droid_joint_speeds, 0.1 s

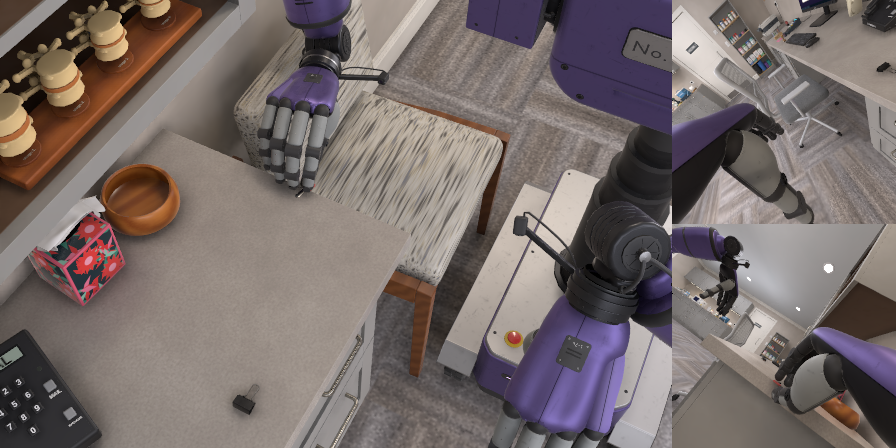R joints 3 116 -78 132 82 80 -15, 437 -607 7, 75 21 -63, 61 17 78, 16, tips 27 63 217, 37 104 219, 7 105 220, -22 101 213, -48 104 191. L joints 73 3 -54 102 26 -114 62, 762 -48 107, 0 0 -100, -100 0 0, 168, tips 26 19 216, 37 -182 218, 7 -183 219, -22 -184 213, -49 -181 180. Torso joints 297. Camera 1286 -82 1214, -52 -28 -81, -47 88 0

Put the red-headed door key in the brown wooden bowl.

[0.00, 0.01, 0.00, 0.01, 0.00, 0.00, 0.00, 0.95, 0.001, 0.017, 0.004, 0.000, -0.026, 0.000, 0.000, -0.027, 0.000, 0.000, -0.021, 0.000, -0.001, -0.019, 0.000, 0.00, 0.00, 0.00, 0.00, 0.00, 0.00, 0.00, 0.00, 0.000, 0.000, 0.000, 0.000, 0.000, 0.000, 0.000, 0.000, 0.000, 0.000, 0.000, 0.000, 0.000, 0.000, 0.000, 0.000]
